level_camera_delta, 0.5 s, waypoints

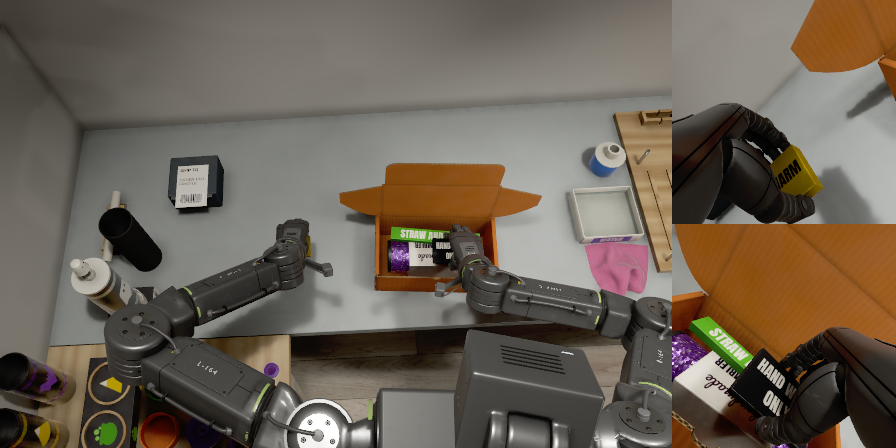R 191 1198 482, -12 97 23, -5 -24 97, 52, tips 13 11 104, 17 78 107, 4 73 105, -10 73 102, -23 74 92. L -126 1171 495, 0 99 10, -3 10 -99, 40, tips 13 -8 104, 18 -62 105, 4 -61 105, -11 -61 102, -23 -57 92. Base. Camera 2113, -4 91 42, 100 5 0

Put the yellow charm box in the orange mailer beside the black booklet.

R500524504500500500484t500510499i500501499m500492499r500499500l500500500 L500500500500500500485t501486498i500506499m500505499r500501500l500500500 B500500500
